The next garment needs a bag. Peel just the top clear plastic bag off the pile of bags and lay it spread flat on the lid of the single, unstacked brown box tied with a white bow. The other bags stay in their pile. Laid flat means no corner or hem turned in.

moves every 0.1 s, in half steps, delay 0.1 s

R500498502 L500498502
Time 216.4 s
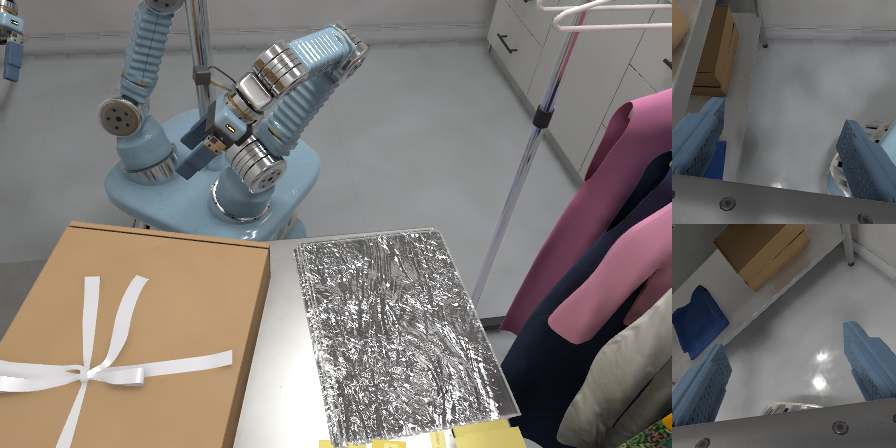C546 R335679516497565424408529528094e410657587 L444672454429567480489518598094e512663534

R500492502 L500492502
R500480502e500482500 L500478502e500482500
R498464500e500464500 L500462500e500464500
R498450502e498454500 L500450500e500454500
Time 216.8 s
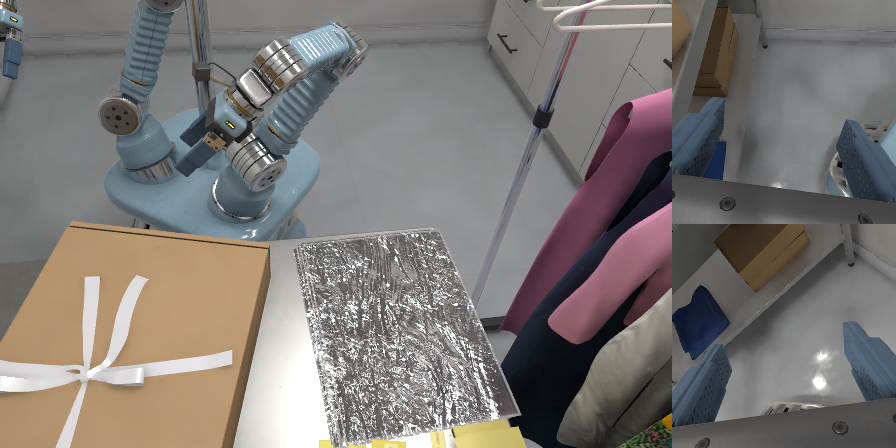C546 R335675516497565424408528528094e410653587 L444668454429567480489518598094e512659534

R500446502e498456500 L500446502e498454498
R500448502e500456500 L498448502e498456498
R500454500e500456500 L498452502e498456500
R498454500e500456500 L500454502e500456500
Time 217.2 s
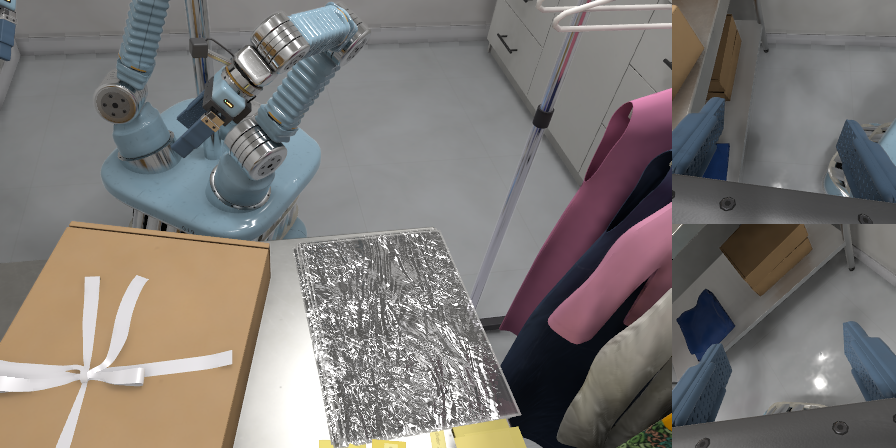C546 R335664516497565424408529528094e409644587 L444658454429567480489518598094e512650534

R500460502e500458500 L500460502e502458502
R500472502e502462500 L500470502e504462502
hold
hold
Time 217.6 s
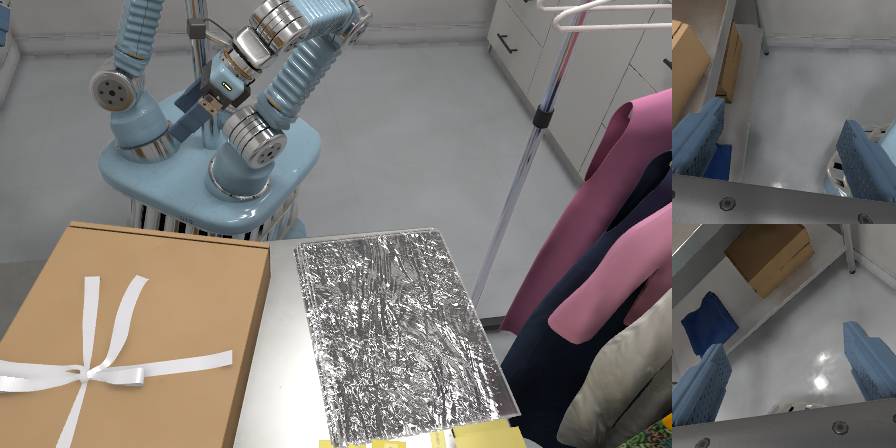C546 R335659516497565424408529528094e410636587 L444652454429567480489518598094e512642535

hold
hold
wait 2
L502498496496502498500
L509498489491504495500
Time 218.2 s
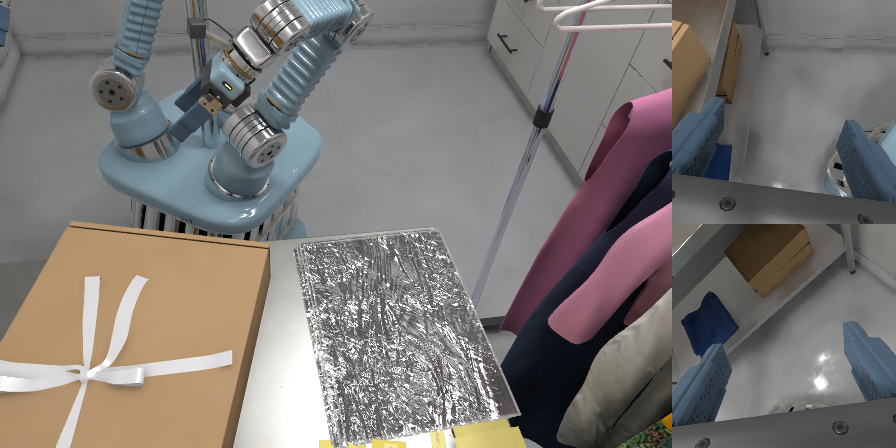C546 R335659516498565424408529528094e410637587 L444652454429567480489518598094e512643534

L519498480485506490500e490494499
L530500471478508485500e484490500
L541502463472514480500e482488498
L554504454467518474500e479488493
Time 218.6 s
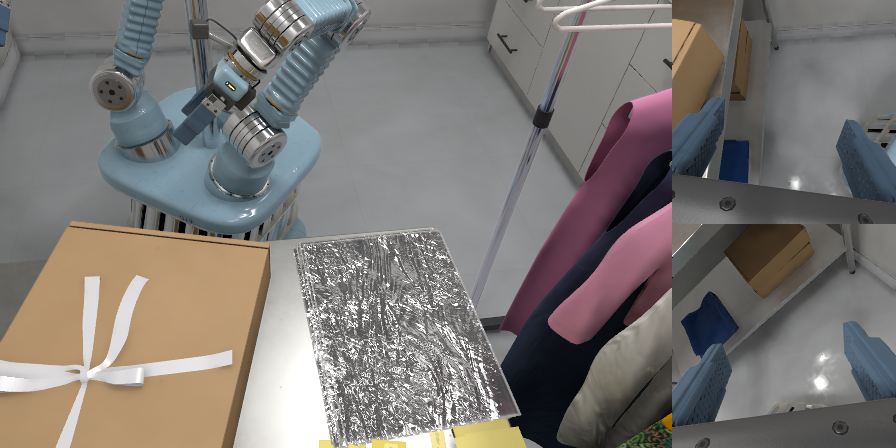C546 R335659516497565424408529528094e410637587 L449653448433570475496531595094e510641534

L565504450464520467500e477486491
L575504447461524461500e475486489
L585504448461528455500e474486485
L595506451464530451500e472488482
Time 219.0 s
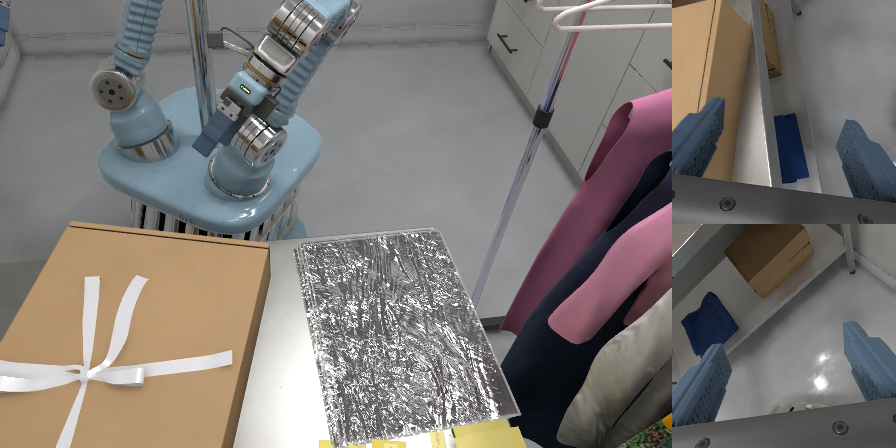C546 R335659516497565424408529528094e410637587 L463654438446577465521553582094e504638531

L602506454466534447500e474488481
L608506459471536444500e475488477
L611506468477538443500e477490475
L610504475483536443500e479492473
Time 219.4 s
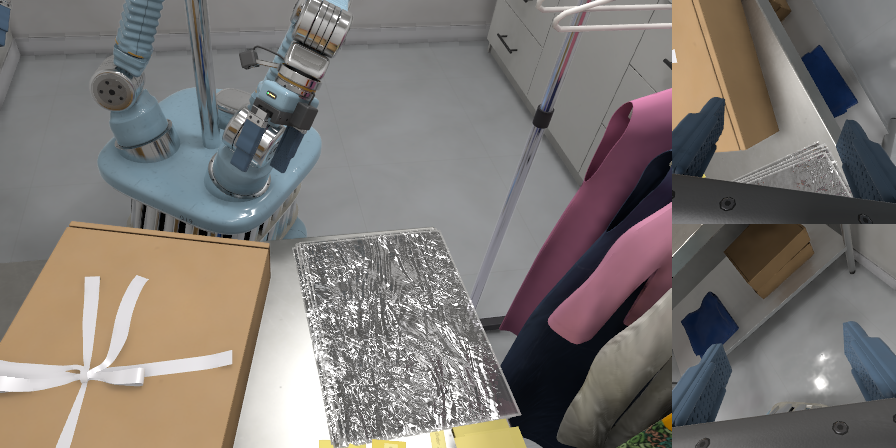C546 R335659516497565424408529528094e410637587 L485656428467584458560553559094e499636527

L607502483489536444500e483494474
L602502491495536447500e487496474
L597502496498534451500e489498476
L587500501501530458500e491498479
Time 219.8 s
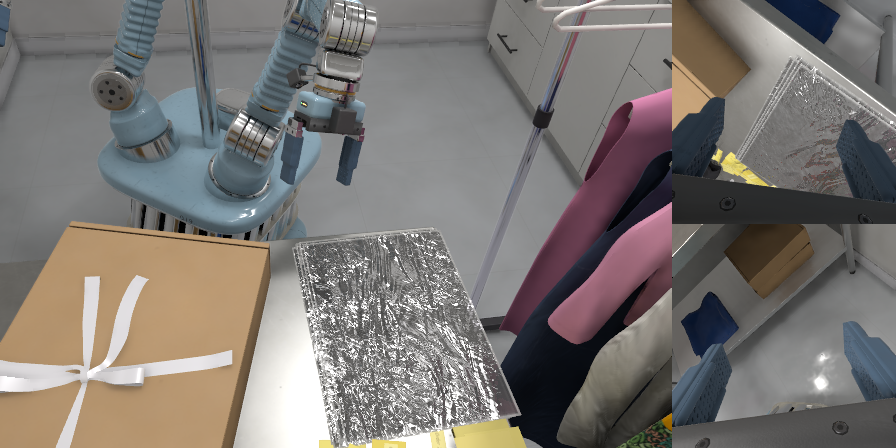C546 R335659516497565424408529528094e410637587 L507657425489590457589528536094e496635521

L572498505504524464500e492500481
L558496507506520470500
L541496507505516478500
L528496505504510486500
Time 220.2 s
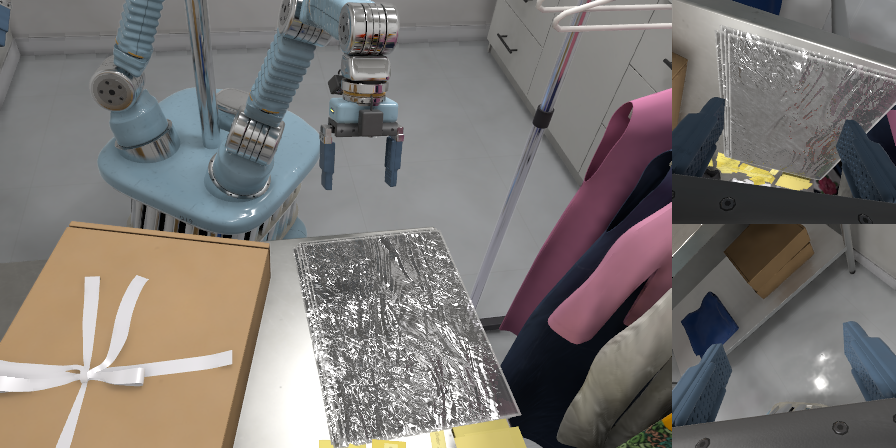C546 R335659515497565424408529528094e410637587 L521658425504592461598505520094e495635518

L514498504
hold
hold
hold
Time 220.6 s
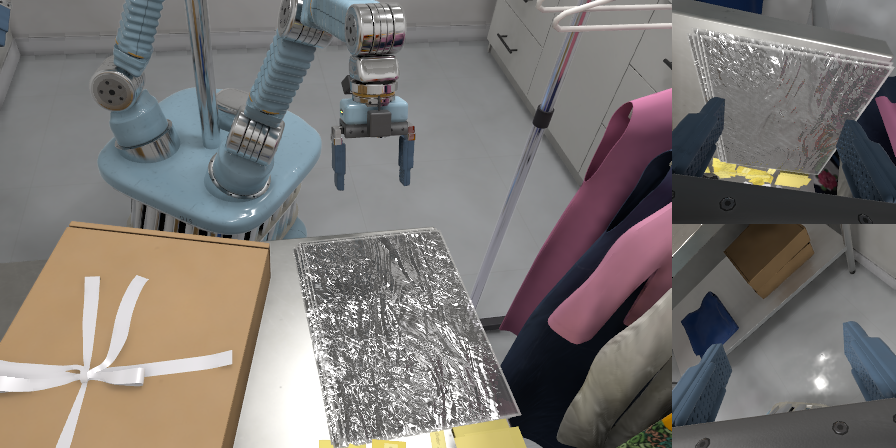C546 R335659516497565424408529528094e410637587 L524658426506592462599500517094e495635517

hold
L498494502
L498492504
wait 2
L498496502
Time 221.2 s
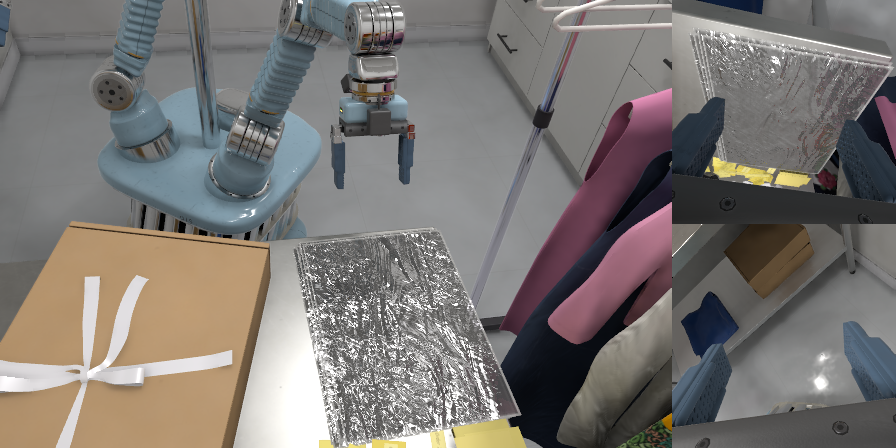C546 R335659516497565424408529528094e410637587 L524657426506592462599500517094e495635517

hold
L498496500500502498466
L502512480498500498500
L508534455
L512548439498500500500
L512550433498500500500
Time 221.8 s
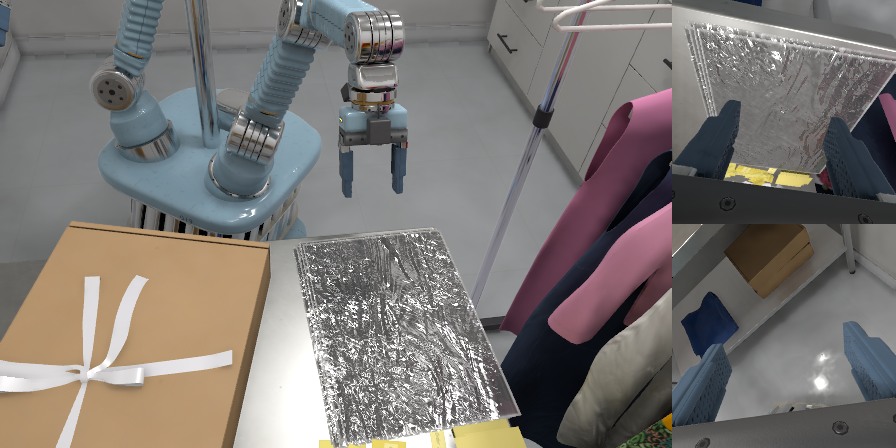C546 R335659516497565424408529528094e410637587 L525662420507592461599500517060e495636511

L510546435496500500500
L510546435496498500500
L512546435496498500500
L512548435
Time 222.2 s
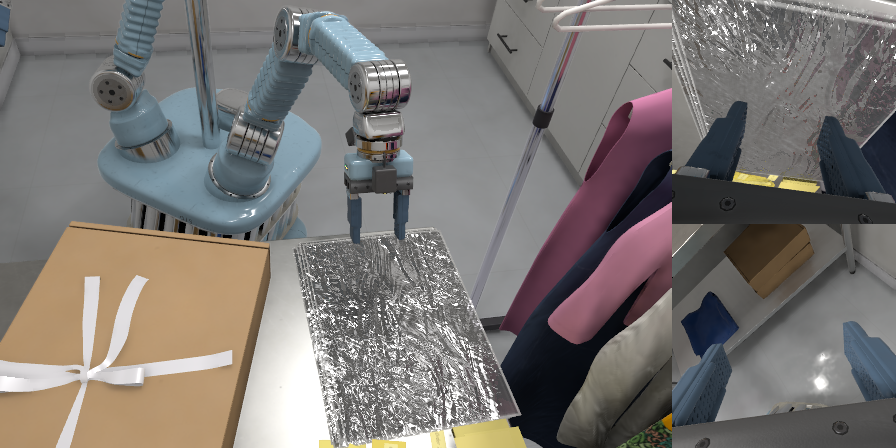C546 R335659516497565424408529528094e410637587 L527673405507591460598500518060e494639499

L507530459
L502510484
hold
L500494502498500500500
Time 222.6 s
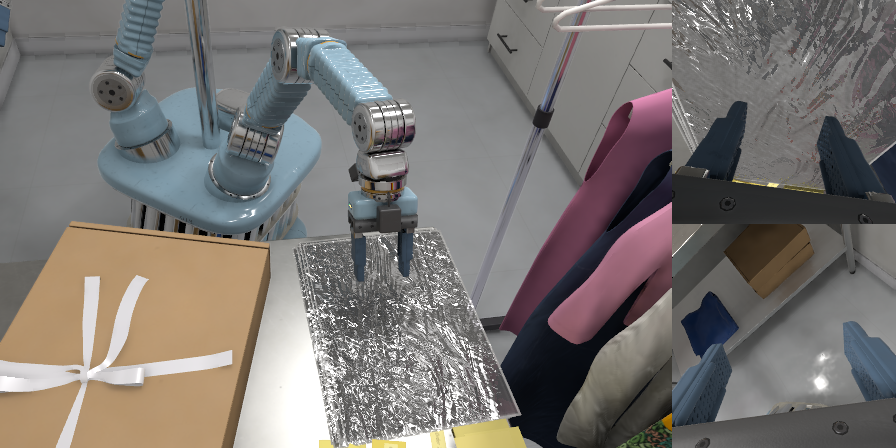C546 R335659515497565424408529528094e410637587 L529679398507591459598500518060e494642494

L500496502
L503502494
L506510485
L506518485
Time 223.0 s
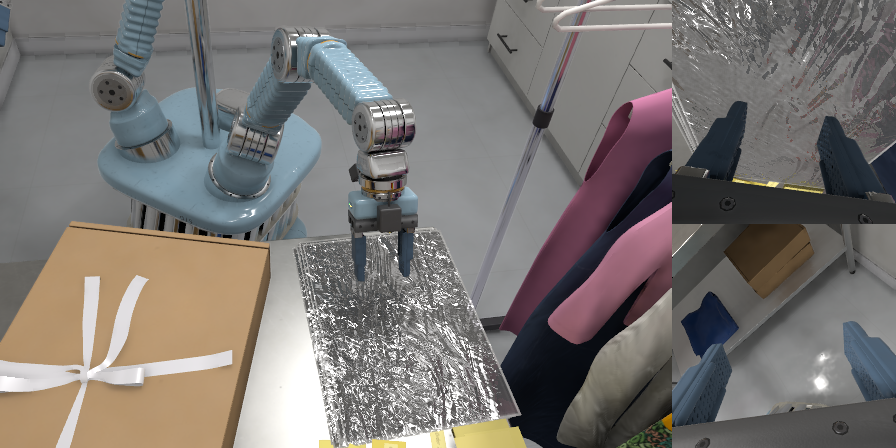C546 R335659516497565424408529528094e410637587 L529680397507591459598500518060e494642492

L503522494
L500522502
L500522504
L498514504
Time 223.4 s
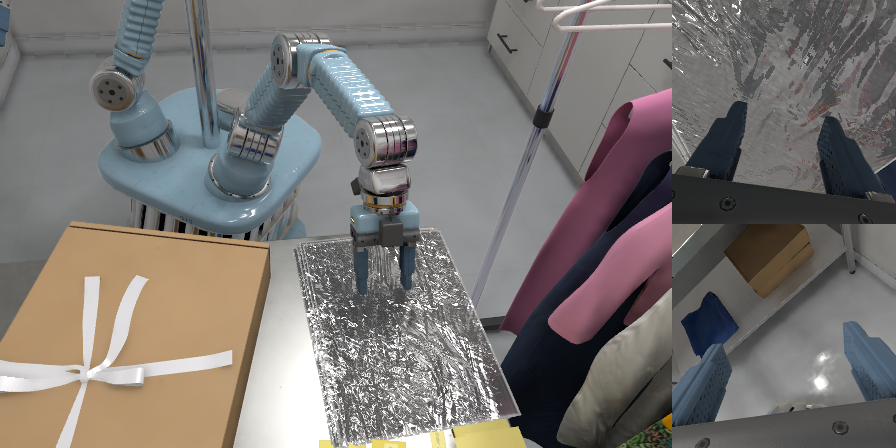C546 R335659515497565424408529528094e410637587 L530685395507591459598500518060e494643492

hold
hold
hold
L500504502500500500490
L500504500500500500490
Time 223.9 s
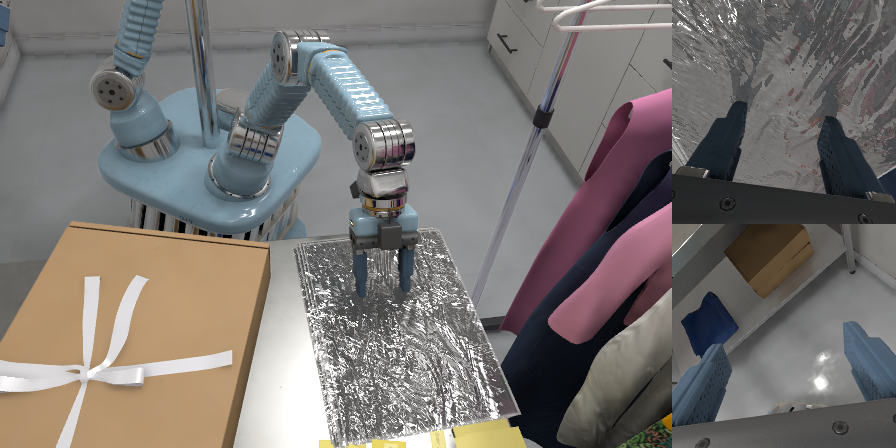C546 R335659516497565424408529528094e410637587 L530686395508590458598500518060e494642493

L500504500502500500490
L498504500502500500490
hold
hold
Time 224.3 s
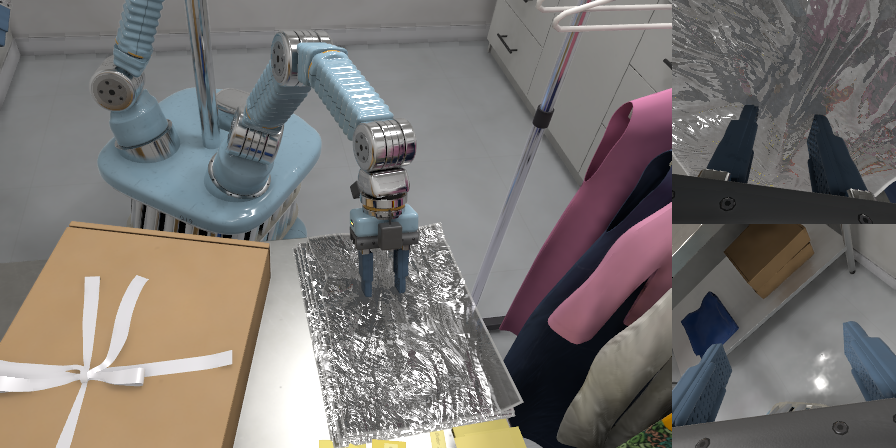C546 R335659516497565424408529528094e410637587 L530686395508590458598500518042e494642492

L500502502500500500490
L500500502500500500490
L498498502502500500490
L498498502502500500490
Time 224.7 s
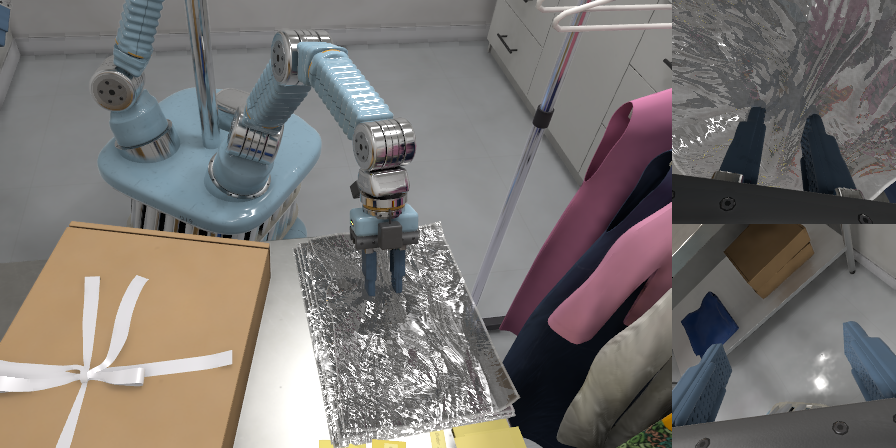C546 R335659516497565424408529528094e410637587 L530686395508590458598500518032e494642493

hold
hold
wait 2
L498498502500500500490
L498496502500500500490
